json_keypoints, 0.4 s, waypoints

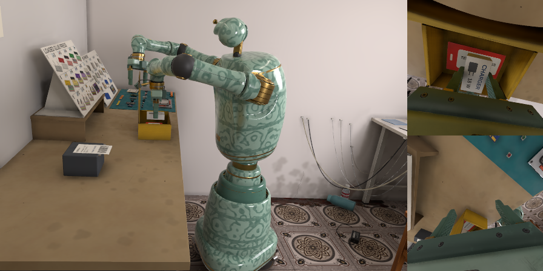R 512 -340 169, 3 26 -97, -79 -59 -18, 90. L 456 -53 87, -1 0 -100, -13 -99 0, 48. Base. Camera 681 1431 528, -28 -90 -33, -96 27 9
{"right": {"points": [509.2, -371.1, 284.9, 555.6, -307.8, 178.8, 469.0, -372.1, 159.2]}, "left": {"points": [456.5, -53.0, 207.2, 451.5, -86.3, 87.2, 460.1, -19.2, 87.3]}, "base": [0.0, 0.0, 0.000]}

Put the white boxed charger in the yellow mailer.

{"right": {"points": [508.3, -371.0, 285.0, 555.0, -307.3, 179.4, 468.3, -371.3, 159.3]}, "left": {"points": [457.4, -53.1, 164.7, 453.8, -85.1, 44.7, 461.3, -21.4, 44.7]}, "base": [0.3, -0.2, 0.000]}
